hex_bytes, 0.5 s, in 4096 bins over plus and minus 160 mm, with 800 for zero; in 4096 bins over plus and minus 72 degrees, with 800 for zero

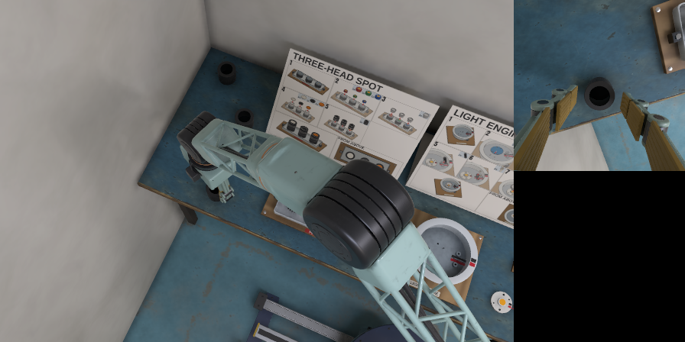R -109 1329 416, 0 100 0, 65 0 -76, 80. Base. Camera 1412, 1 95 32, 100 -1 0

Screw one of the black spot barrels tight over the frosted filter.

7FA8078FE8008008008C3800800800
